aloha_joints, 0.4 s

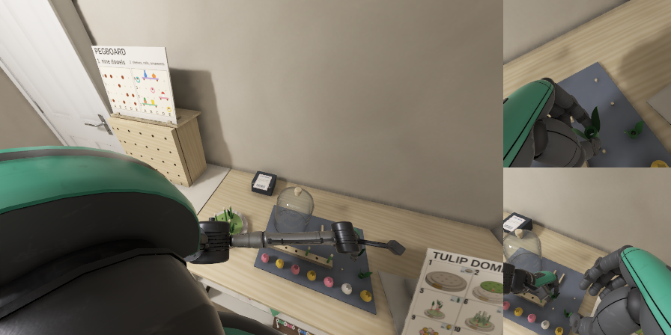R joints 54 65 -34 118 -87 74 -151, 420 -161 480, -18 38 -91, 91 42 -1, 30, tips 15 24 125, 21 69 126, 4 70 125, -12 70 122, -28 72 109. L joints 26 15 -51 90 6 -66 76, 487 -20 138, 2 -35 -94, -96 -26 8, 3, tips 15 -35 124, 16 -60 125, 6 -44 66, -10 -42 59, -21 -41 53. Torso joints 422. Base. Head 42 38. Camera 66 58 714, 58 53 -62, 67 -74 0
[0.460, 0.264, -0.898, 1.578, 0.097, -1.160, 1.325, 0.03, 0.015, -0.035, 0.124, 0.016, -0.060, 0.125, 0.006, -0.044, 0.066, -0.010, -0.042, 0.059, -0.021, -0.041, 0.053, 0.944, 1.131, -0.588, 2.059, -1.511, 1.290, -2.629, 0.31, 0.015, 0.024, 0.125, 0.021, 0.069, 0.126, 0.004, 0.070, 0.125, -0.012, 0.070, 0.122, -0.028, 0.072, 0.109, 0.422, 0.000, 0.000, 0.000, 0.733, 0.665]

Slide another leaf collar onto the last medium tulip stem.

[0.401, 0.279, -0.818, 1.825, -0.040, -1.504, 1.532, 0.00, 0.016, -0.044, 0.121, 0.017, -0.051, 0.122, 0.006, -0.045, 0.063, -0.011, -0.043, 0.057, -0.022, -0.041, 0.051, 0.945, 1.130, -0.589, 2.061, -1.512, 1.291, -2.627, 0.31, 0.015, 0.024, 0.125, 0.021, 0.069, 0.126, 0.004, 0.069, 0.125, -0.012, 0.070, 0.122, -0.028, 0.072, 0.109, 0.422, 0.000, 0.000, 0.000, 0.732, 0.665]
